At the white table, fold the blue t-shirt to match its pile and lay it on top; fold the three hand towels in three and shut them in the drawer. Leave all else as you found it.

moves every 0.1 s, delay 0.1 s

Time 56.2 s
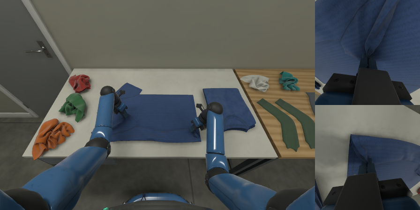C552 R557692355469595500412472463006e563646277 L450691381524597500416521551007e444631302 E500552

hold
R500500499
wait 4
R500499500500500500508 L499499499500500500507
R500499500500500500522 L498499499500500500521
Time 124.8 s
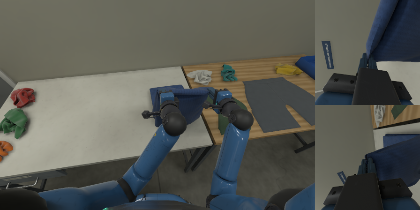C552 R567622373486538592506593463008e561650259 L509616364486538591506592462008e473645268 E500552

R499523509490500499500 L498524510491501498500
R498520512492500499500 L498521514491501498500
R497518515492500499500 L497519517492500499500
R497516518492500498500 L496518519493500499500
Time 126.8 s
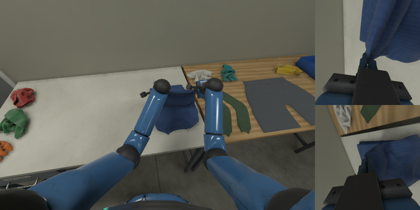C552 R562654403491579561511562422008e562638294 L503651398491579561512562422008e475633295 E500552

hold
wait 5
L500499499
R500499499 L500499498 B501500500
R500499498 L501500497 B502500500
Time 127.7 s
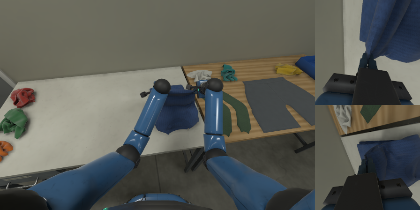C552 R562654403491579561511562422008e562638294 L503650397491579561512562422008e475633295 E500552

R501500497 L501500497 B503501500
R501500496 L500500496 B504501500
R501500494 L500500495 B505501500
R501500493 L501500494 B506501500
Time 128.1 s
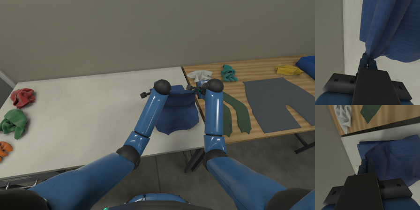C552 R562654402491579561511562422008e562639292 L503650396491579561512562422008e475634294 E500552

R501500493 L502499493 B507501500
R501500492 L502499492 B508501500
R501500491 L501500491 B509501500
R501499490 L501500490 B510501500
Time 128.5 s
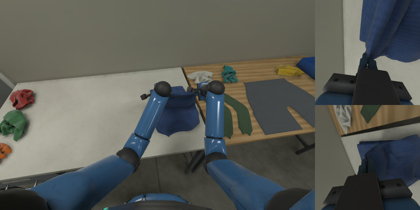C552 R563654398491579561511562422008e562640290 L504650393491579561512562422008e474635292 E500552

R502500490 L502500489 B511502500
R502500489 L502500489 B512502499
R501500488 L501500488 B512502499
R502500487 L501500487 B513502500
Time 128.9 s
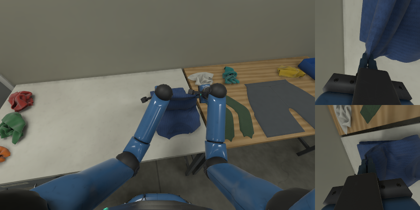C552 R564654394491578561511562422008e562642286 L505650388491579561512562422008e474637289 E500552

R503500486 L502499486 B514502500
R502499486 L503500485 B514502500
R502500485499500499500 L503501486 B514502500
R503500485 L502500485 B515503500
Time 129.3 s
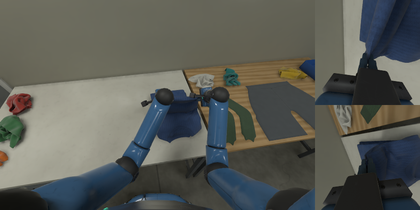C552 R565654387491579561511562422008e562644281 L506650382491579561512562422008e473639285 E500552

R503500484 L502499484 B516503500
R502500484 L502500484 B516503500
R502500484 L502500484 B516502500
R503500484 L503500484 B516502500
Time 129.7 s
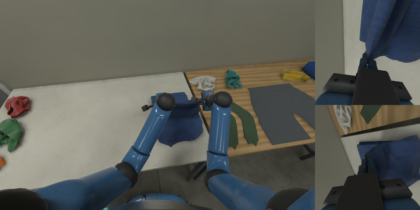C552 R566654380491579561512561422008e562646275 L507651375491579561512562422008e473642280 E500552

R503500483 L503499484 B517502500
R503500483 L503500483 B517503500
R502500484 L502500483 B517503500
R502499484 L501500484 B517503499
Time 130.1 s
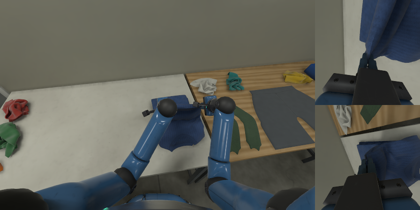C552 R567654373491579561512562422008e561648269 L508650367491579561512562422008e471643276 E500552

R502499484 L502500484 B517503499
R503500484 L503500483 B516503500
R503500483 L503500483 B516502500
R503500483 L503500484 B516502500
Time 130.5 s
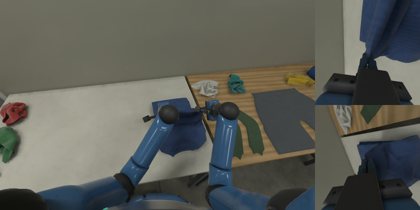C552 R568654366491579561512561422008e561649263 L509651360491579561512562422008e471645271 E500552

R503500485 L503499485 B515502500
R502500486 L502500485 B515502500
R502499486 L502500485 B515502500
R502500486 L502500486 B514503500
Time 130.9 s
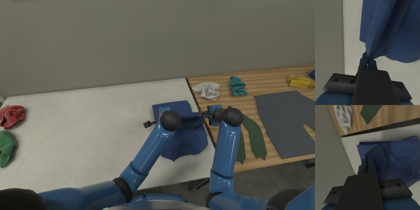C552 R569654359491579561512562422008e560650258 L510650353491579561512562422008e469646268 E500552

R502500487 L502500487 B513503500
R502500486 L501499487 B513502500
R502499487 L502499488 B512501500
R502500489 L502500489 B511502500
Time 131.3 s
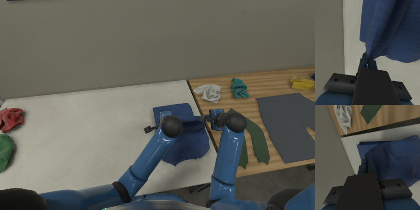C552 R570654353491579561512561422008e559651253 L511650348491579561512562422008e469647265 E500552

R502500490 L502500489 B510502499
R501500490 L501500490 B510501499
R501500491 L501500491 B509501500
R502499492 L501500492 B508502500
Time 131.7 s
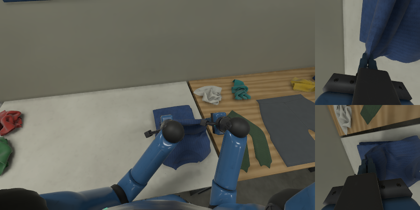C552 R571654349491579561512561422008e558651249 L512650343491579561512562422008e468648263 E500552

R501499493 L501500493 B507501500
R500500494 L501499494 B506501500
R501500495 L501499495 B505501500
R501500496 L501500496 B504501500
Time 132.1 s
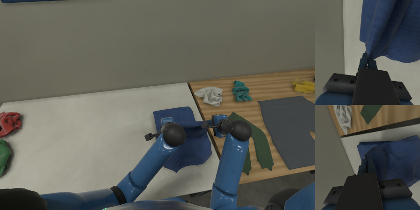C552 R571654346491579561512561422008e557651246 L513650340491579561512562422008e467648261 E500552

R500499497 L500500497
R501499498 B501500500
L500499498
R500500499
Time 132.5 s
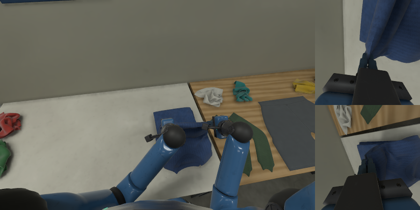C552 R572654345491579561512561422008e557651245 L513650340491579561512562422008e467648261 E500552

hold
hold
hold
hold
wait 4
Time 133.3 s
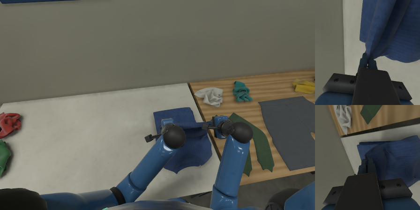C552 R572654345491579561512561422008e557651245 L513650339491579561512562422008e467648261 E500552

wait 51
R499502503499500500500 L499502503499500500500
R498504508498500500500 L498504508498500500500
R497506512496500499500 L497507513496500499500
R497508515495500499500 L496509516495500499500
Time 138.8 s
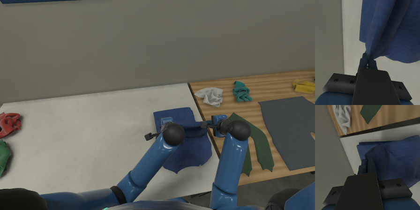C552 R571656348492581558512559420008e558651249 L512652343491581558512559420008e468648263 E500552

R497510517495500499500 L496510517495500499500
R496510517494500500500 L497510517495500499500
R497509515494500500500 L497511516494500499500
R497509515495500499500 L496511516494500499500
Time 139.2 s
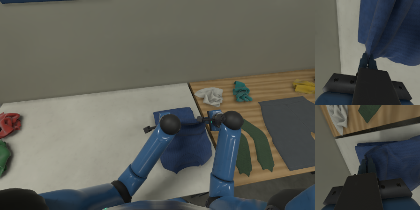C552 R569660355492586551513552415008e560650258 L510657350492585552513552416008e469646268 E500552

R497510515495500499500 L496510516495500499500
R496510515494500499500 L496511515495500499500
R496510515494500499500 L497511515494500499500
R497510514494500499500 L497511515494500499500
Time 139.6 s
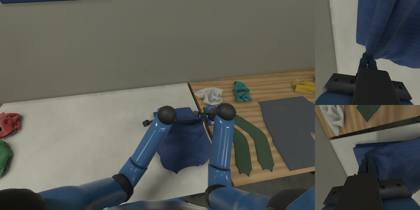C552 R568665362494590544513544411008e561649267 L509662357494590544514544411008e470644273 E500552

R498511514494500499500 L497511515494500499500
R498511514494500499500 L497512515494500499500
R497511514494500499500 L497512515494500499500
R497511513494500499500 L497513514494500499500
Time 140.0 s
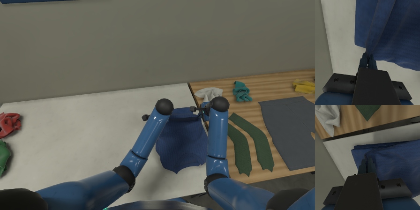C552 R567670369495594535514535408008e561646275 L507668364495593536514536408008e471642280 E500552

R497511513494500499500 L497513514494500499500
R498512513494500499500 L498513514493500499500
R498512513494500499500 L497513513493500499500
R498512512493500499500 L497513513494500499500
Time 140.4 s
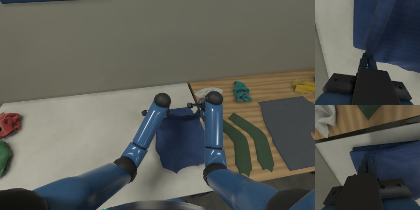C552 R566676375496596526514526405008e561643283 L506674370496597526515526405008e472638287 E500552

R497511512493500499500 L498513514494500499500
R497511513494500499500 L498513514493500499500
R498511514494500499500 L497513513493500499500
R498511514494500499500 L497513513494500499500
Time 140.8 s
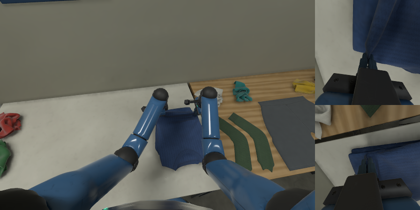C552 R564681380498599516515516402008e561638293 L505680376497599516515516402008e473633295 E500552

R497511513494500499500 L497512514494500499500
R497511513494500499500 L498512514494500499500
R498510513495500499500 L498511513495500499500
R499508511496500500500 L498509511496500499500
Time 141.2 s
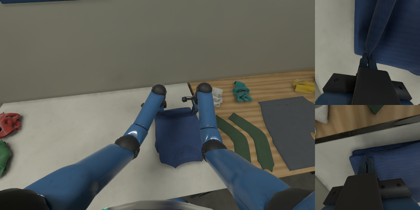C552 R563686386499600507515507401008e560632303 L504686382499600507515507401008e474625304 E500552

R499506508497500500500 L498507508497500499500
R499503505498500500500 L499504505
R499501502 L499502502499500500500
hold
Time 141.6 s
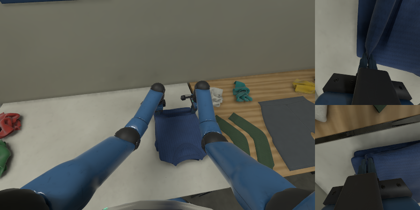C552 R563688389499600504515504401008e560628307 L504688385500600503515503401008e475621309 E500552

hold
hold
R499503503 L498502505
R498505506499500499500 L497504509
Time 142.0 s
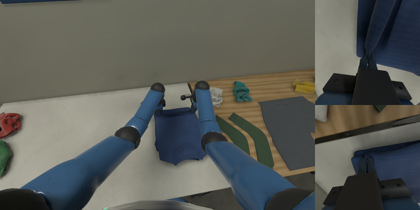C552 R563688390499600504515504401008e560628308 L503689386500600503515503401008e475620310 E500552

R497506506 L497504509501500500500
R498505505 L498505506
R499503502
R499501501 L499502501
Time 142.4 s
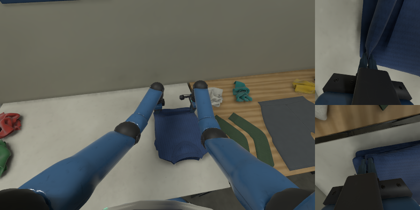C552 R562690391500600503515502401008e560625310 L503690388500600504515504401008e475617313 E500552

L499502501
hold
hold
R500503502501500501515 L499503502500500501514
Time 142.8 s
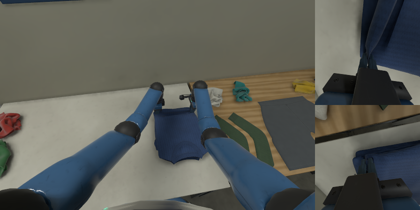C552 R562690391500600503515503401008e559625310 L502690389500600504515504401008e475617313 E500552

R499504503501500501518 L499504503500500501518
R499504504502500501500 L499504505
R499503507503499500500 L498504507502500500500
R499502511503500500500 L498503509504500501500
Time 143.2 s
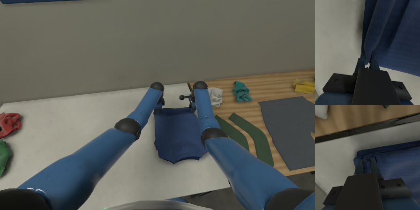C552 R561692393499600505515505401026e560625310 L502691390499600504515505401026e475614315 E500552

R498500514504500501500 L498501511505500501500
R498500515506500501500 L499500512506500501500
R498500516507500501500 L498499513507500501500
R497499517507500501500 L498500513507500501500
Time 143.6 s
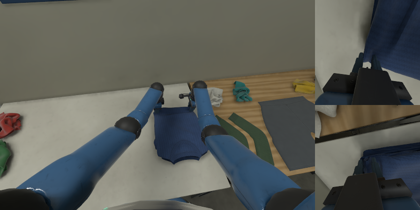C552 R561692400498599513515513402026e560623313 L501691395498599513515513402026e476614315 E500552

R497500518507500501500 L498501513507500501500
R497500517507500501500 L498499513507500501500
R497497516507500501500 L499497512507500501503
R498490512506500501500 L499491508505500501500
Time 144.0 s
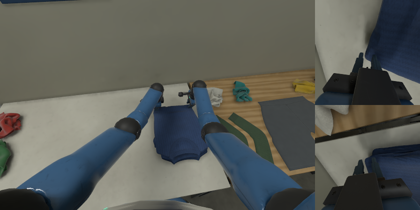C552 R559691407496597523515523404026e560621314 L500691401496597523515523404026e476615314 E500552

R499484507504500500506 L500484504503500501506
R500476501502500500500 L500477499503500500500
R500473497502500500500 L500473495
R501482496 L500482494501500500500
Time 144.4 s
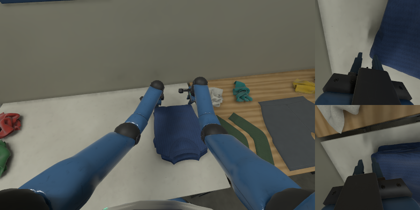C552 R559682408496596527515528405032e559623312 L500682400496596527515527405032e474620310 E500552

hold
R500500500 L500500500
hold
hold
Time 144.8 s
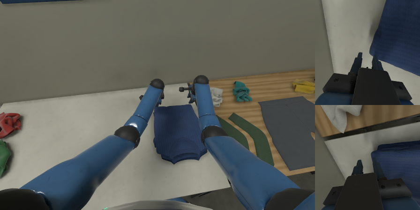C552 R559680408496596528515528405032e559624311 L500680400496596527515527405032e474621309 E500552

hold
hold
hold
hold
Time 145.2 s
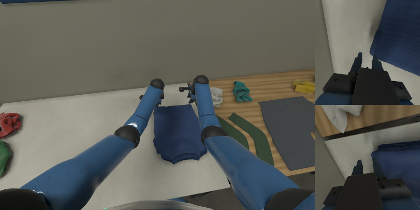C552 R559680408496596528515528405032e559624312 L500680400496596527515527405032e474620310 E500552

R504499494499500500504 L498499492499500500504
R509498487498500500511 L496498484498500500511
R514497478497500500500 L494497474497500500500
R517496472496500500512 L492496467496500499512
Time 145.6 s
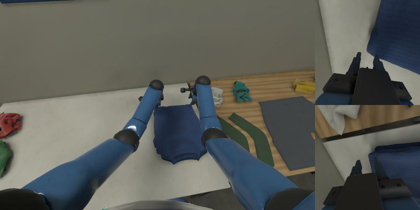C552 R563679402496597525515525404043e561627307 L499679393496597525515525404043e473626304 E500552

R518496470495500500500 L491497463496500499500
R518497470496500499507 L491498464496500500508
R518499470496500499500 L492500465496500500500
R517501470496500500504 L493500465497500500503
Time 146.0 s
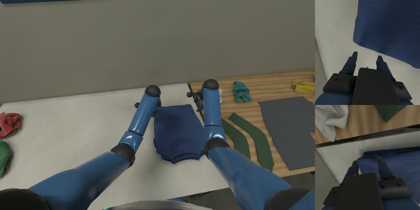C552 R571678389497598519515519403058e564634300 L495678378497598519515520403059e468635294 E500552

R517501471 L494501465497500500500
R517501470498500500500 L494502465497500500503
R517502469498500499500 L494503465
R516504469498500499505 L495504465498500499500
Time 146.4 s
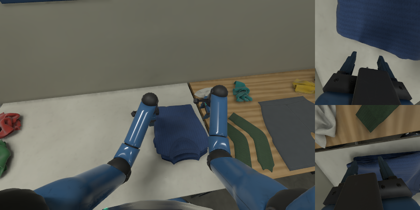C552 R578679376497599516515517403062e566640290 L492679363497599517515517403065e465642282 E500552

R516506469498500500500 L495505465
R516507469498500500500 L496506466498500500504
R515507472 L496507469
R513506475499500500503 L497507474
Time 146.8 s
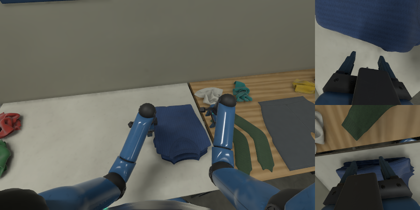C552 R585682363497599514515515402067e567644280 L491681348498599514515515402069e461647270 E500552

R509505481 L498506480
R506504488 L499504487
R503502494 L499502494
hold
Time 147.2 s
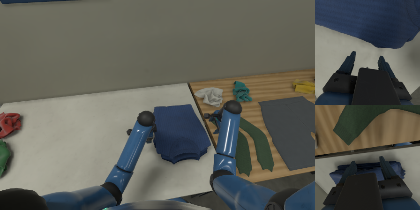C552 R588683357497599514515514402070e567646275 L490683342498599514515514402069e459649265 E500552

L500500500
hold
hold
L499501499500501497500
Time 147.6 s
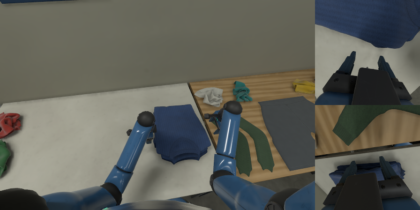C552 R588683357497599514515514402070e567646275 L490683342498599514515514402069e459649264 E500552

R499500499499500499500 L498503498500501493493
R499502498498500499500 L497505497500501489500
R498504498498500499500 L497507496500501487487
R497506497498500499500 L498507495499501486500
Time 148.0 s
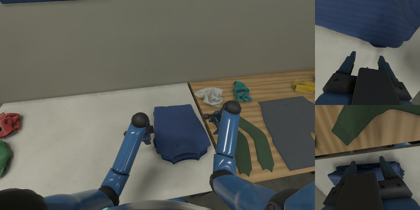C552 R588684356498599511515512402070e566646275 L489686340512598514515512402064e455650260 E500552

R497507496497501499500 L499508496499501485487
R498508496497501500500 L500509497500502485500
R497509497497500500500 L501509496499502486500
R496511497496500499500 L503509497499501486500
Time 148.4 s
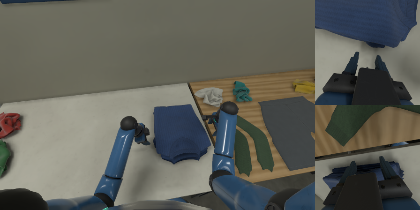C552 R587688354499600507515507401070e566646275 L489689339534593512515507401051e452650255 E500552

R496512497496500499500 L504510497499501486500
R496514496497500499500 L504510497498501487500
R496515496497500500500 L504508498498500489497
R497512497 L504507499499500491500
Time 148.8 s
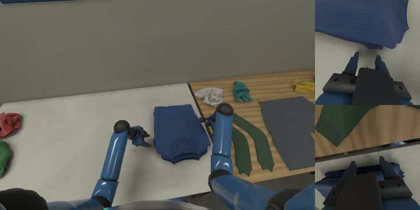C552 R585694353500600501515501401070e565646275 L491694338552585509515502401051e451651253 E500552

R498508498499500500500 L503505500499500494500
R499505499
L500500500500500499500
hold
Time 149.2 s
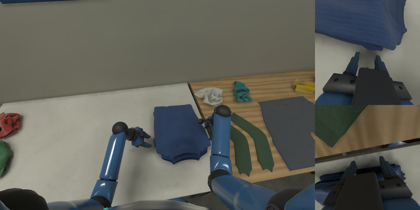C552 R584697352500600500515500401070e565646275 L492695338557582508515500401048e451651253 E500552

hold
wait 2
R499499500 L502500500
L503500500
R498500499 L505500500
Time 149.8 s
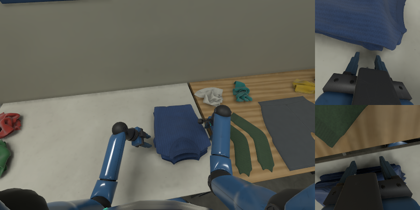C552 R584697353500600500515500401070e565646275 L492695338557582508515500401048e451651253 E500552

R498500499499500500500 L507500501
R497500499 L508500501
L508500501
R498499499 L508500501
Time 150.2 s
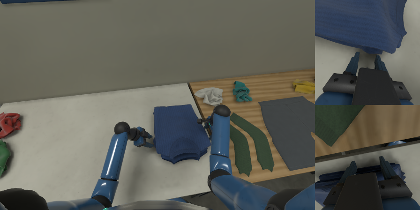C552 R583697352500600500515499401070e565646275 L495695338557582508515500401048e451651254 E500552

R497499499 L508499501
R497500499500499500500 L507499501
R498500500 L507500501
R498499500 L508500501
